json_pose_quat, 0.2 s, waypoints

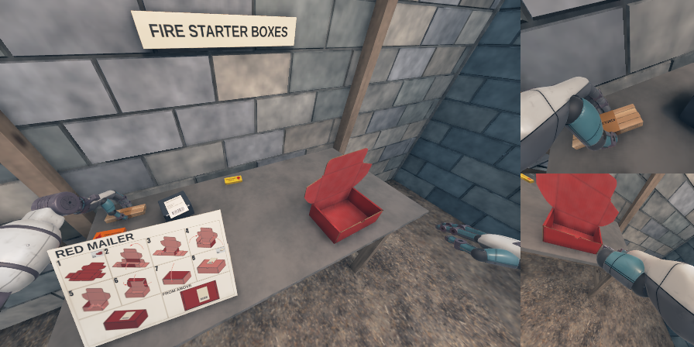R 473 -567 940, 0 1 -100, 100 6 0, 51, tips 75 112 85, 38 177 120, 6 189 125. L 673 695 806, 15 -30 -94, -90 -44 0, 47, tips 21 -22 153, 30 -90 155, 6 -90 154. Base. Camera 201 8 1456, 78 7 -62, 10 -100 0
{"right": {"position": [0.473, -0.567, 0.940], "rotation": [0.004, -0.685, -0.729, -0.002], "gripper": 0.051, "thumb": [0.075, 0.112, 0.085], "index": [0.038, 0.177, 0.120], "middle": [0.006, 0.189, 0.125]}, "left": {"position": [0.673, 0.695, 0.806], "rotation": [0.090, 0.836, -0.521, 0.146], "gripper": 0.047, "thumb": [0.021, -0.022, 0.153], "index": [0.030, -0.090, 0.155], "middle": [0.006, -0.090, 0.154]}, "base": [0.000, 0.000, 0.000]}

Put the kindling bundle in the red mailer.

{"right": {"position": [0.474, -0.567, 0.939], "thumb": [0.074, 0.112, 0.084], "index": [0.038, 0.178, 0.119], "middle": [0.007, 0.190, 0.126]}, "left": {"position": [0.673, 0.696, 0.808], "rotation": [0.089, 0.839, -0.516, 0.146], "gripper": 0.033, "thumb": [0.022, -0.035, 0.152], "index": [0.030, -0.082, 0.153], "middle": [0.006, -0.086, 0.153]}}
